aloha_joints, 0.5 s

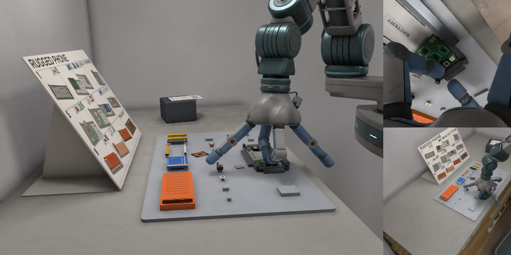R joints 45 -97 29 108 -1 36 -44, 428 206 12, 7 10 -99, -11 99 9, 14, tips 0 -19 134, 125 0 138, 0 14 127, -124 0 138. Torso joints 536. Camera 525 933 286, 9 -97 -24, -100 -8 -4
[0.786, -1.691, 0.509, 1.894, -0.009, 0.622, -0.770, 0.09, 0.000, -0.019, 0.134, 0.125, 0.000, 0.138, 0.000, 0.014, 0.127, -0.124, 0.000, 0.138, 0.536]

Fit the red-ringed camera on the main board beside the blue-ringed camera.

[0.689, -1.606, 0.471, 1.792, 0.003, 0.884, -0.768, 0.06, 0.000, -0.014, 0.127, 0.124, 0.000, 0.138, 0.000, 0.014, 0.127, -0.124, 0.000, 0.138, 0.537]
